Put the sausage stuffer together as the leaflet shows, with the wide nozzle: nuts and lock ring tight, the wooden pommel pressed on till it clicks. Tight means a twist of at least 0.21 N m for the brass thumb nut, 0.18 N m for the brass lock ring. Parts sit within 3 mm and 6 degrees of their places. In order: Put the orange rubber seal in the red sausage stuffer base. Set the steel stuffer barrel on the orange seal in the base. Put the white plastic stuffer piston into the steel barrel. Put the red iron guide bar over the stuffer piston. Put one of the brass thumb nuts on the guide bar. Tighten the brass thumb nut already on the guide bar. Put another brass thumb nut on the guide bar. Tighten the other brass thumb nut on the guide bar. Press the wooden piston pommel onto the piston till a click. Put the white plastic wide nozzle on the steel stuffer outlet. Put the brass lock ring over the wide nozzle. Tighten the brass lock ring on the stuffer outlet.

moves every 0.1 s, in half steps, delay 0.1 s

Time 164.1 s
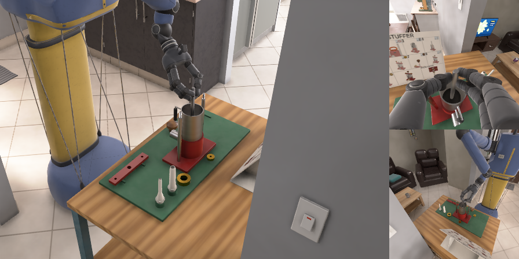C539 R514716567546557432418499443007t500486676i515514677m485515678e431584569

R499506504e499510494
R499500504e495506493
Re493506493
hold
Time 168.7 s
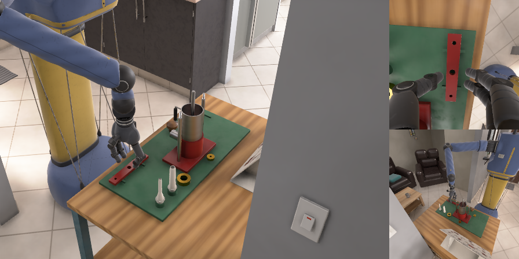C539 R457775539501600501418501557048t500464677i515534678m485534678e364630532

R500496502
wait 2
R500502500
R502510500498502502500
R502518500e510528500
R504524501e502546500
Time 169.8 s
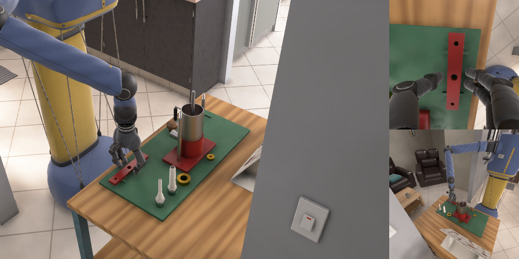C539 R457782537501600500419500558048t500464677i515534678m485534678e365637533

hold
hold
hold
Rt500508500i500491500m500492500
Rt500512500i500487500m500488500
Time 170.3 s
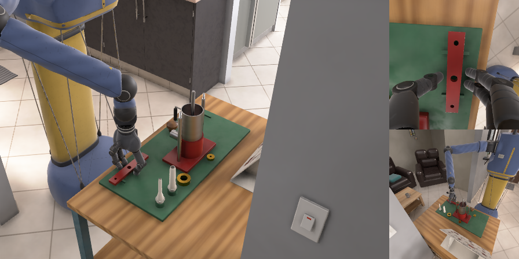C539 R457783538501600500419501558045t500466677i515533678m485533678e365637533

Rt500512500i500487500m500488500
Rt500503499i500497499m500497499
Rt500510496i500492497m500493497
Rt500520492i500485494m500486495
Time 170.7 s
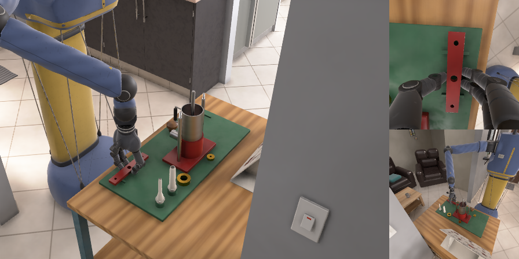C539 R457783538501600500419501558029t500474676i515524678m485525678e365637533

Rt500525489i500481492m500482493
Rt500524490i500481493
Rt500525490i500480493m500481494
Rt500524490
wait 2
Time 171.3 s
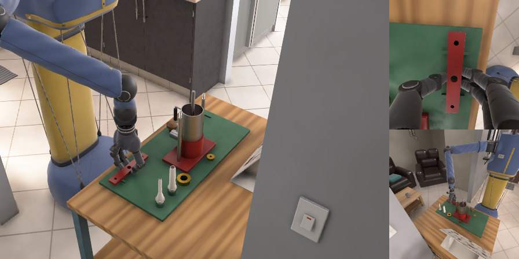C539 R457783538501600500419500558026t500475676i515524678m485524677e365637533

hold
R499486504
R501474504
R507452503
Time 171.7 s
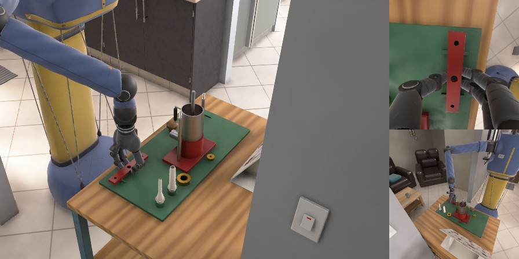C539 R457781538501600500419501558026t500475676i515524678m485524678e364637533

R515432507
R527404509
R541388512
R548380513e528444505
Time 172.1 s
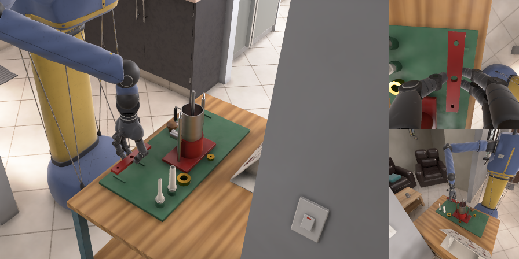C539 R462763539501600500419501558026t500475676i515524678m485524678e364629533

R554378514e539442509
R556374515e535446509
R556372515e541444512
R552376514e542440514
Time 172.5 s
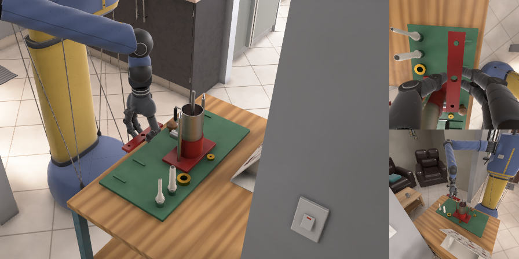C539 R474738541501600500419501558026t500475676i515524678m485524678e371616534

R552380516e544444517
R554374514
R554376516
R557382519
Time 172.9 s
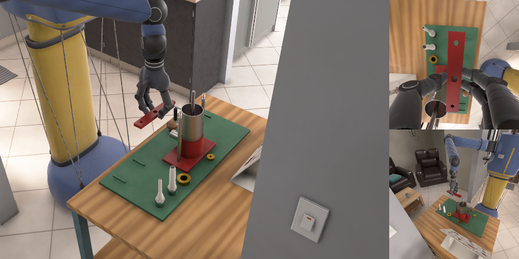C539 R485713543501600500419501558026t500475676i515524678m485524678e378604538

R559396523e556446527
R564424537e568432537
R571454552e580418550
R579488568e593426558
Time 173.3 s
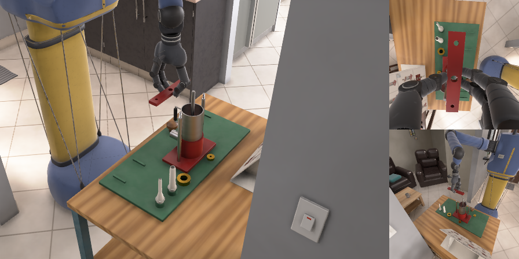C539 R499698550501600500419500558026t500475676i515524678m485524678e392589546

R579512574e592466550
R565528565e576508531
R547532550e556524517
R525526529e533524506
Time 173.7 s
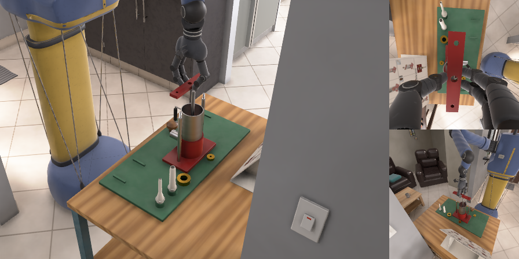C539 R513704563500600500419500558026t500475676i515524678m485524678e408586554

R509514516e518520501
R500504508e508512500
hold
hold
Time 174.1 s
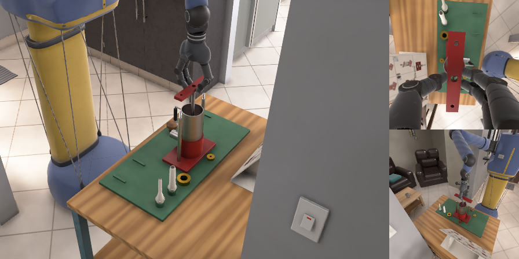C539 R515706565500600500419500558026t500475676i515524678m485524678e410587554

hold
hold
hold
R497496504
R497498504
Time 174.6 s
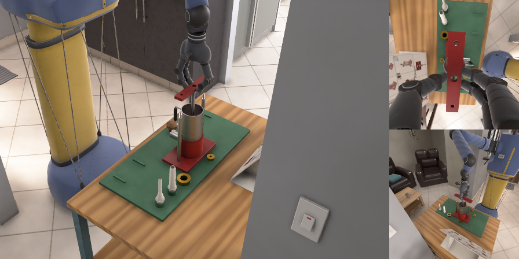C539 R515706565501600500418500558026t500475676i515524678m485524678e410588554

R499504506
R499506506
R499508504m500480493
R499508504
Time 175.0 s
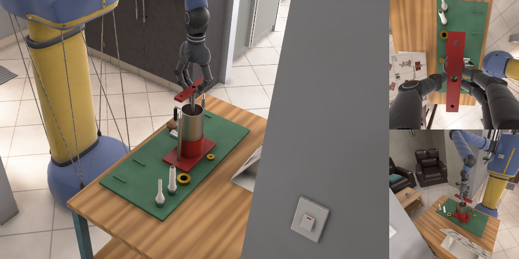C539 R515708565501600500419500558026t500475676i515524678m485524678e410589553

R499506504
R499502504
hold
hold
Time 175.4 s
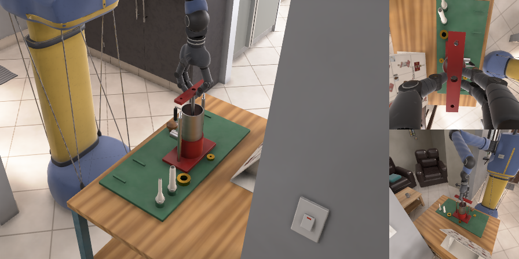C539 R515711565501600500419500558026t500475676i515524678m485524678e410590553

hold
R499494504502500500500
R499496504
R498504502
R498512502
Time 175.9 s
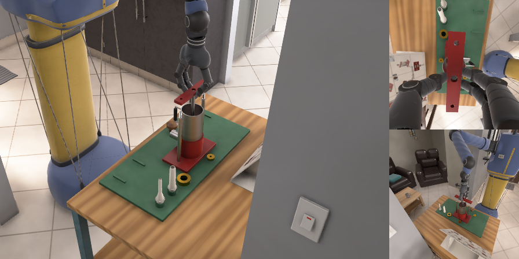C539 R515711565500600501418500558026t500475676i515524678m485524678e410591553

R498524502500500498500
R498530502
R497528504
R499518504
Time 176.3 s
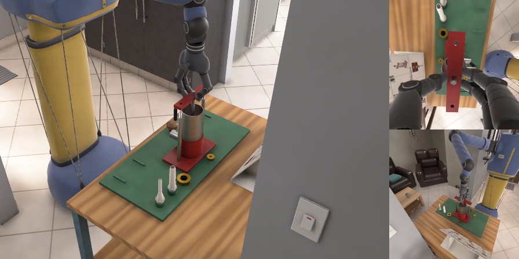C539 R514717565501600502418500558026t500475676i515524678m485524678e411595552

R499506504
hold
hold
hold
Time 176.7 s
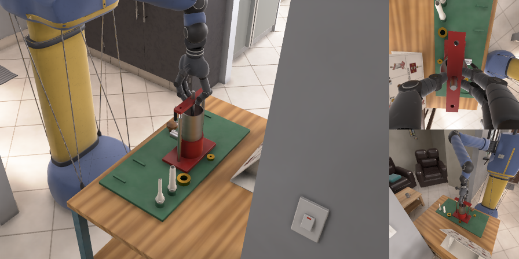C539 R514720565501600502418500558026t500475676i515524678m485524678e411596551

hold
R499498504
R499502504
R499508504
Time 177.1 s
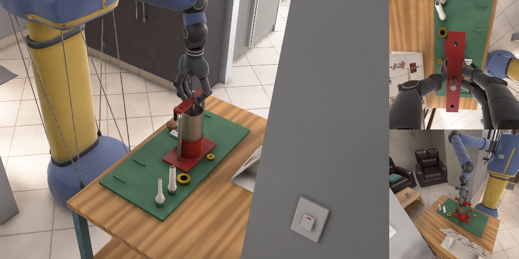C539 R514720565501600502418500558026t500475676i515524678m485524678e411596551

R499512504e510510502
R499518504e512514502
R499520504e510520500
R499518504e508520500
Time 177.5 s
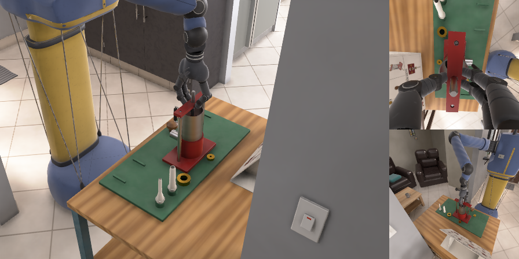C539 R514725565501600502418500558026t500475676i515524678m485524678e412599551

R499512504e508516500
R499504504e508508502
Re506506501
hold
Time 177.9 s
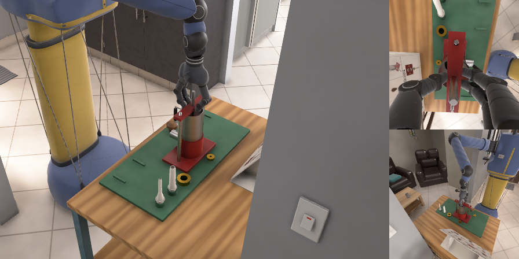C539 R514728565501600502418500558026t500475676i515524678m485524678e413600551

hold
R500498502t500518493i500485495m500485494
Rt500506498i500495498m500495498
Rt500499500i500501500m500501500
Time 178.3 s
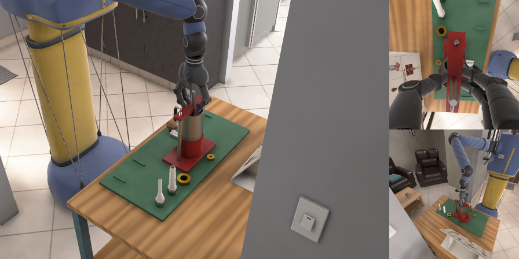C539 R514728565501600502418500558026t500475676i515524678m485524678e412600551

Rt500498500i500502500m500502500
Rt500497500i500503500m500503500
Rt500496500i500504500m500504500
Rt500492500i500508500m500508500
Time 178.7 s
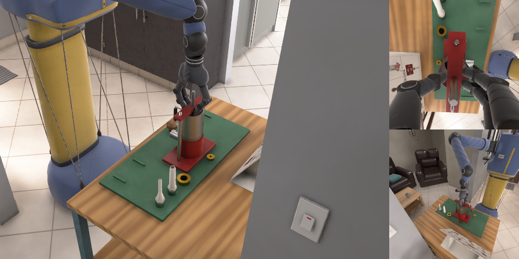C539 R514728565501600502418500558034t500471676i515528678m485528678e413600551

hold
Ri500504500m500504500
hold
Ri500501500
hold
Ri500502500
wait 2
R499488504t500501500i500499500m500499500
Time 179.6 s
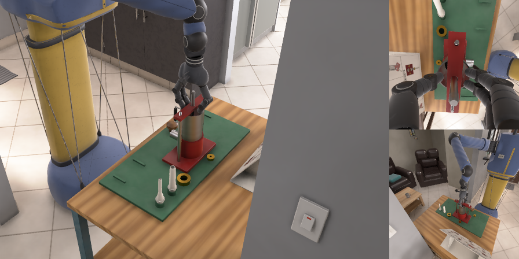C539 R514728565501600502418500558047t500465676i515534678m485534678e412600551

R499478506t500505499i500496499m500495499
R504458511t500511498i500491498m500492498
R513442519t500513497i500490498m500490498
R525426531t500496501i500503501m500503501
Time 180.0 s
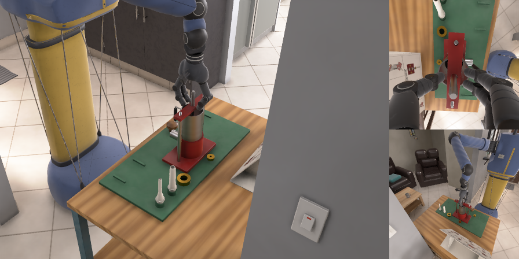C539 R515722566502600501419500558034t500472675i515528676m485528677e412596552

R534418547e531460530
R536422566e538460536
R531440581t500497501e540468536
R522470590e539486530
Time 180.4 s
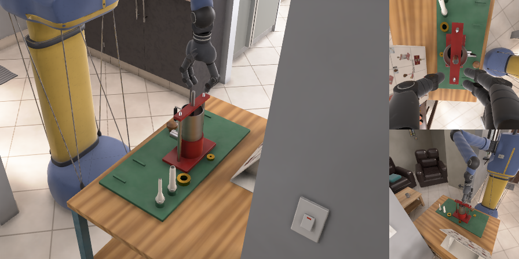C539 R522707577502600501418500558043t500466676i515532678m485532678e418587559

R513498592e540504524
R501534578500500502500e533528510
R496566562e532546504
R490596543500500500500e529562497
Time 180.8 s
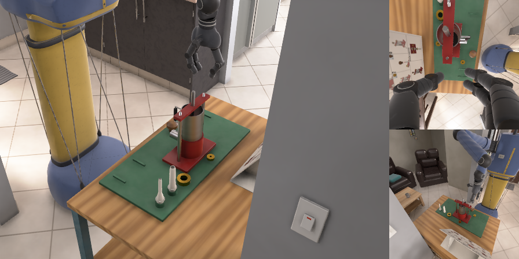C539 R524709594500600501419500558044t500466676i515532678m485532678e425590562

R487612528e522570492
R483620523e520580490
R484622521e518578491
R484622521
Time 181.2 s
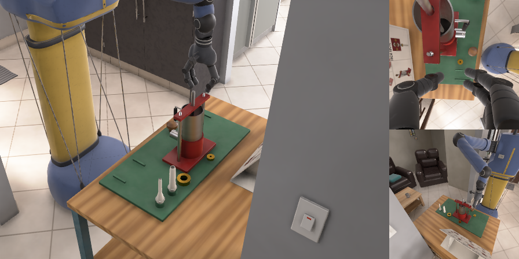C539 R522734599500600501419499558044t500466676i515533678m485532678e430605561

R484620521498500500500
R486618522
R486616520
R487596514e512564502
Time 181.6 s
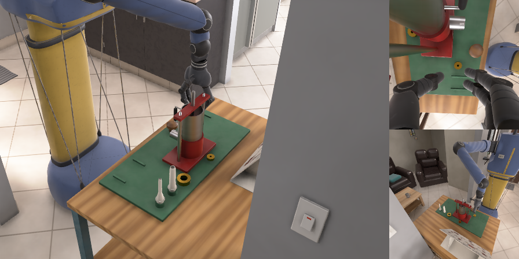C539 R519760603500600500419499558044t500466676i515533678m485532678e435622561

R490574510
R495546507
R497524506
hold
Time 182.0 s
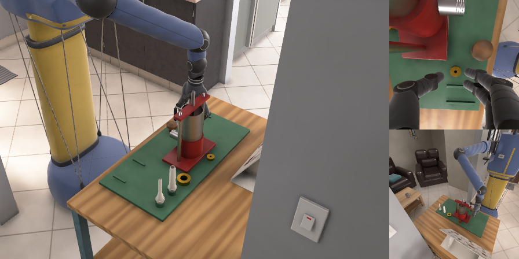C539 R517774605500600500419500558044t500466676i515533678m485532678e436629562

hold
R500496502
hold
R500500502
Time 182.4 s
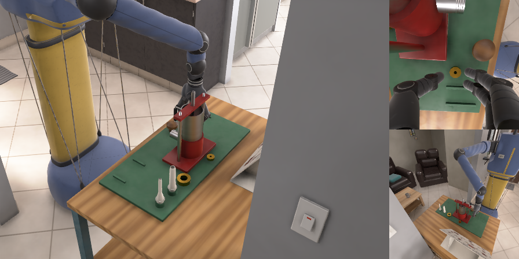C539 R517775605500600500419500558044t500466676i515533678m485532678e436630562

R500504502
R498512502498500498500
R498520502
R496526501
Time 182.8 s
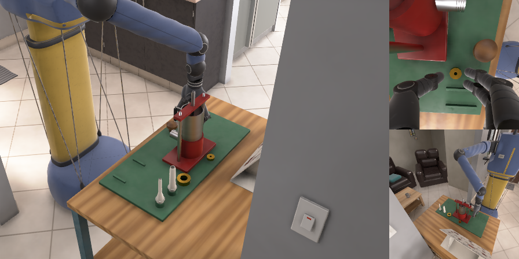C539 R517777605501600500419501558044t500466676i515533678m485532678e436631562

R497526504
R499522504
R501514504
R500508502
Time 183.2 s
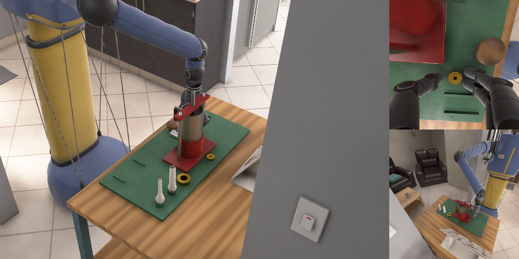C539 R517783605501600500419501558044t500466676i515533678m485532678e437635562

hold
Ri500500501
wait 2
R500502502t500508500i500493501m500493501
R500498502t500511500i500489500m500489500
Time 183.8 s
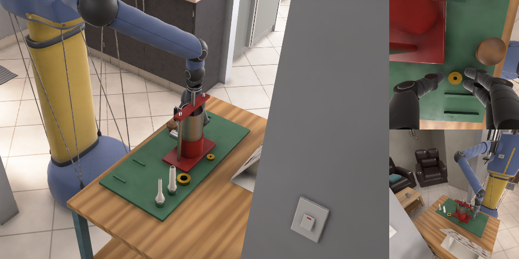C539 R517783605501600500419500558044t500466676i515532678m485532678e437635563

R500498502t500501500i500499500m500499500
Rt500510497i500490497m500491497
Rt500519493i500483495m500485495
Rt500526489i500478493m500479493
